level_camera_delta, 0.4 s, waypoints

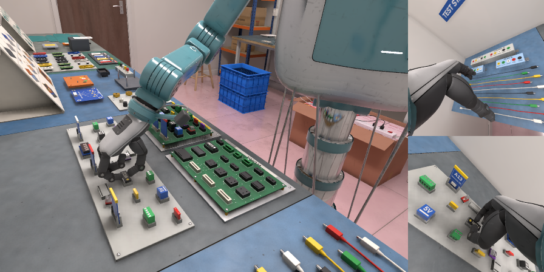R -149 350 454, 3 100 3, -84 4 -54, 3, tips 18 33 106, 18 58 108, 6 44 70. L 304 49 205, 0 100 0, 40 0 92, 96, tips 15 12 123, 21 -106 124, 4 -106 125. Base. Camera 356, 3 47 88, 100 -5 0

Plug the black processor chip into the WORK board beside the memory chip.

R500491500500500500497t501503498i501495498m500500496 L500500500 B500500500
